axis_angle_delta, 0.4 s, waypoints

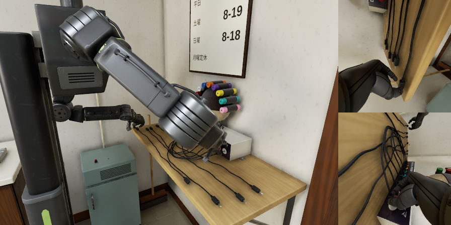R 554 -144 36, 68 0 -73, 0 100 0, 2, tips 11 29 105, 13 49 106, 6 38 53, -9 35 47, -18 35 43. L 351 356 24, -2 68 -73, -100 -2 0, 10, tips 13 -23 105, 13 -55 105, 6 -36 62, -8 -33 56, -18 -33 49. Base. Camera 43 -704 444, 43 86 -29, 89 -45 -2

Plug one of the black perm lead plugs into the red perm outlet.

right position: 0.8 -0.1 0.0; rotation: 0.21 0.26 -0.94 0.1; gripper: 0.0; thumb: 0.3 1.4 -0.5; index: 0.2 -1.4 -0.5; middle: 0.0 0.0 0.0; ring: 0.0 0.0 0.0; little: 0.0 -0.1 0.0
left position: 0.0 0.0 -1.0; rotation: -0.79 -0.32 -0.53 0.1; thumb: 0.0 0.0 0.0; index: 0.0 0.0 0.0; middle: 0.0 0.0 0.0; ring: 0.0 0.0 0.0; little: 0.1 0.0 -0.1
